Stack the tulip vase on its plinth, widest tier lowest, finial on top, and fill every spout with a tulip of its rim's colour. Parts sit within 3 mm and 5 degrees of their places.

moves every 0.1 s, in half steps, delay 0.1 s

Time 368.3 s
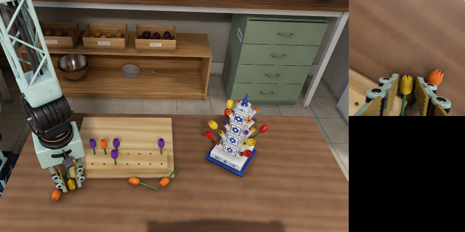C542 R427710398496600508411500455033e411511405

hold
hold
R500500500500500500493
R500500500500500500504
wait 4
R502470502
R509438506498496498500
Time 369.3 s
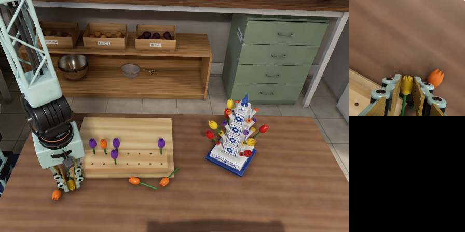C542 R428710398496600509411500455023e411511405

R529416523498490498500
R550414540496484501500
R567416553496478503500
R576418559494474501500
R585426562492472501500
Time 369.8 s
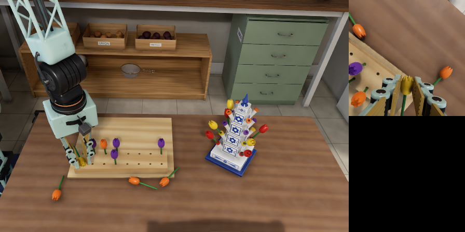C542 R442685408496600503419499441023e407490426

R589432563492472501500
R593436564490472502500
R595440564486472503500
R598446565484472501500
R600450565482474501500
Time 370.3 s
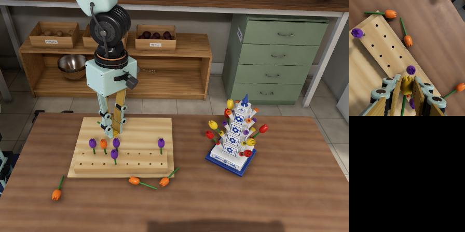C542 R465668424494599491436490424023e410484447

R601454563478476500500
R605458562476476500500
R609462561473476499500
R611464561471478495500
R613470558468480494500
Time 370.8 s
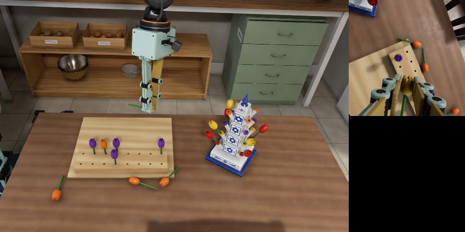C542 R493656441496595470455472415023e417486471

R615472558468482492500
R616476554465484488500
R617478551465484486500
R621484549462486483500
R624490544462488481500
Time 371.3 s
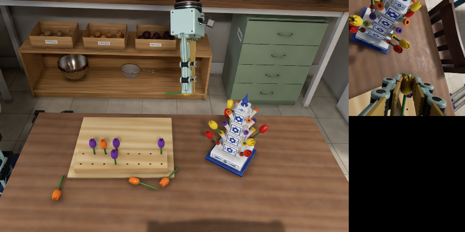C542 R524648456507583445464451420023e428499493

R625494540463490476500
R626498533464492472500
R623504526464492470500
R619508518466492470500
R609514508470494469500
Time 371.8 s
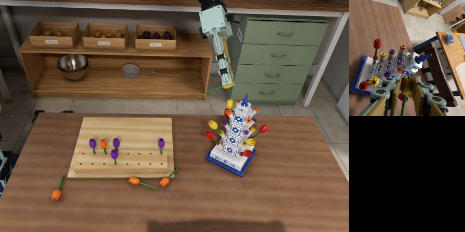C542 R558647465523561424457437436023e442525511

R599518498472496469500
R592522489474496468500
R578526483478498469500
R567528475480498471500
R562532470481498473500
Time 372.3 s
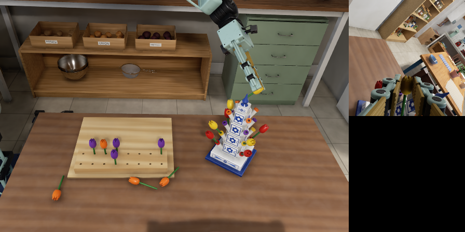C542 R583652464532539414440438449023e453560516

R556538461483500473500
R548544450487502474500
R526546452490500481500
R506542464
R497528482495496497500
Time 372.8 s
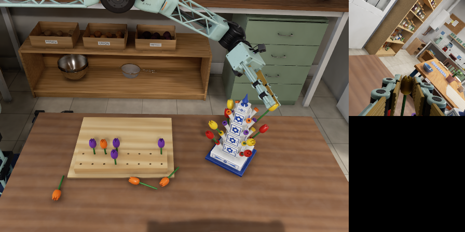C542 R594662453534525410427446457023e457594512

hold
hold
hold
R497506496
R493510493
